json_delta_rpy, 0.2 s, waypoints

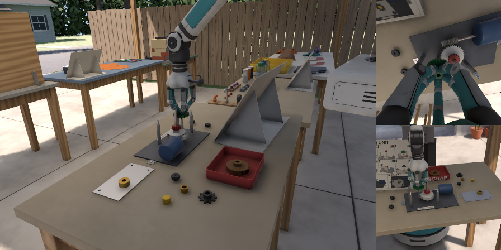R 691 74 122, 0 0 -100, 81 58 0, 14, tips 0 -15 147, 14 -5 146, 8 13 146, -9 12 147, -14 -4 146. Camera 44 775 438, 61 -70 -37, -76 -65 -3

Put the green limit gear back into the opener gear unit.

{"arm": {"position": {"x": -0.8, "y": -0.2, "z": -2.1}, "grip": 0.00, "thumb": {"thumb_x": 0.0, "thumb_y": 13.9, "thumb_z": -7.6}, "index": {"index_x": -16.8, "index_y": 5.9, "index_z": -10.3}, "middle": {"middle_x": -10.3, "middle_y": -15.3, "middle_z": -11.1}, "ring": {"ring_x": 10.3, "ring_y": -16.7, "ring_z": -11.9}, "little": {"little_x": 16.9, "little_y": 5.6, "little_z": -10.3}}}
